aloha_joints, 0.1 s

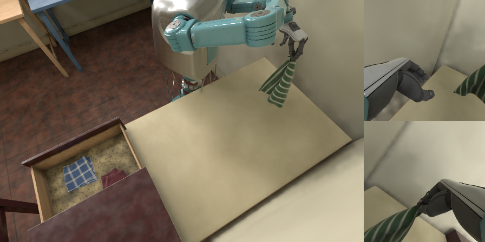R joints 118 3 -105 102 64 -115 128, 492 -62 376, 32 -27 -91, 70 -58 42, 0, tips 14 39 124, 23 44 123, 4 51 125. L joints -8 32 3 134 42 -54 60, 423 199 216, 27 -76 -59, -94 -33 -1, 32, tips 15 -23 125, 21 -70 126, 4 -70 125. Torso joints 369. Base. Camera 356 -821 1005, -23 41 -89, 90 43 -3
[-0.132, 0.566, 0.053, 2.344, 0.732, -0.951, 1.054, 0.34, 0.015, -0.023, 0.125, 0.021, -0.070, 0.126, 0.004, -0.070, 0.125, 2.052, 0.060, -1.834, 1.773, 1.120, -2.012, 2.232, 0.00, 0.014, 0.039, 0.124, 0.023, 0.044, 0.123, 0.004, 0.051, 0.125, 0.369, 0.000, 0.000, 0.000]

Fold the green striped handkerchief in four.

[-0.156, 0.563, 0.067, 2.343, 0.753, -0.926, 1.048, 0.34, 0.015, -0.023, 0.125, 0.021, -0.070, 0.126, 0.004, -0.070, 0.125, 2.084, 0.043, -1.848, 1.769, 1.157, -2.005, 2.248, 0.00, 0.016, 0.056, 0.118, 0.020, 0.037, 0.121, 0.004, 0.045, 0.122, 0.369, 0.000, 0.000, 0.000]
